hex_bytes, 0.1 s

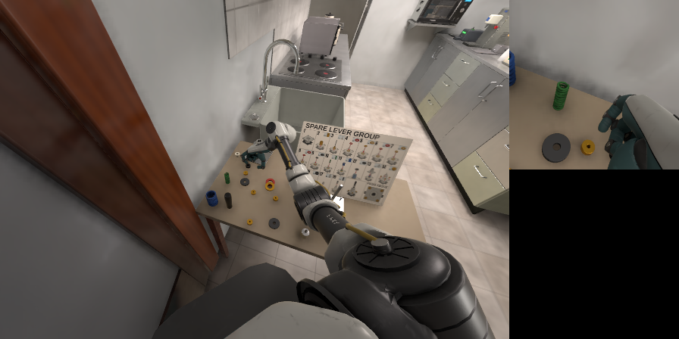R 1 593 543, -15 95 -26, -91 -3 42, 30, tips 16 16 107, 16 78 107, 7 43 75, -10 40 66, -21 39 59. Base. Head -29 46. Camera 671, 1 75 66, 100 -2 0

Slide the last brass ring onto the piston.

80D7FC7FB800800800B078008008008008008008008008008008008008008008007A3850767800800
